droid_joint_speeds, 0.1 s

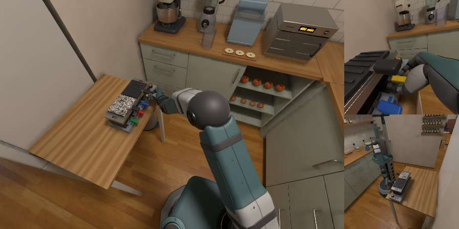R joints -59 50 94 -26 67, 405 642 52, -17 79 -58, 98 20 -2, 17, tips 15 24 124, 15 69 126, 6 43 71. Torso joints 639. Base. Head 33 56. Camera 0 212 698, 47 30 -83, 54 -84 0

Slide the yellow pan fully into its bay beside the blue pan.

[0.00, 0.00, 0.00, 0.00, 0.00, 0.83, 0.000, 0.000, 0.000, 0.000, 0.000, 0.000, -0.002, -0.003, 0.027, 0.000, 0.000, 0.000, 0.00, 0.00, 0.00]
